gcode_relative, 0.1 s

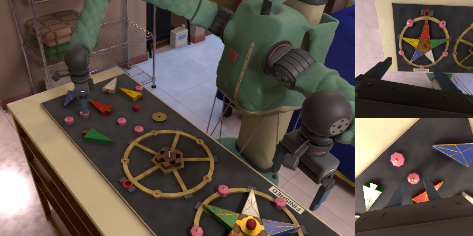R 832 -79 58, 0 0 -100, -21 -98 0, 49. L 567 699 277, 0 0 -100, 0 -100 0, 110. Camera 1062 968 842, -42 -66 -63, -87 49 6

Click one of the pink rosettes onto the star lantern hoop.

T1 G91 G1 X1.0 Y-0.4 Z-5.4 A-0.1 B0.1 C-1.0 S49.0
